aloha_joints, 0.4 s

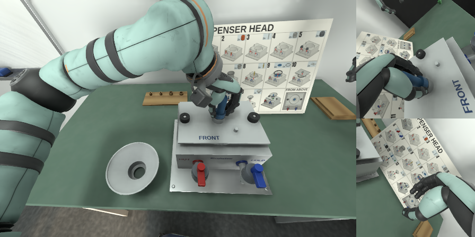R joints 108 102 -58 109 132 -87 39, 531 -313 223, 0 0 -100, 91 42 0, 31, tips 12 18 104, 20 61 105, 5 61 105. L joints 108 45 -54 109 111 -89 54, 494 -44 150, 0 1 -100, -48 88 1, 20, tips 13 -22 105, 20 -55 105, 5 -56 105. Torso joints 95. Base. Camera 262 14 383, 64 14 -75, 15 -99 -6
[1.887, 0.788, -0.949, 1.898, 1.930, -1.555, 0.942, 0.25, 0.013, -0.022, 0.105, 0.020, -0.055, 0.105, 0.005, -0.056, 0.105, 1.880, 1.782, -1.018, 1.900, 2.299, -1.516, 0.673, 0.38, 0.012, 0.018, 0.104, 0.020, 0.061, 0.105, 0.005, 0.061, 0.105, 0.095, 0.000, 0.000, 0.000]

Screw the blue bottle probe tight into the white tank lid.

[1.794, 0.614, -0.800, 1.533, 2.463, -1.817, -0.020, 0.07, 0.013, -0.036, 0.101, 0.019, -0.048, 0.103, 0.005, -0.049, 0.103, 1.873, 1.780, -1.022, 1.900, 2.294, -1.508, 0.668, 0.39, 0.013, 0.018, 0.105, 0.020, 0.061, 0.105, 0.005, 0.061, 0.105, 0.097, 0.000, 0.000, 0.000]
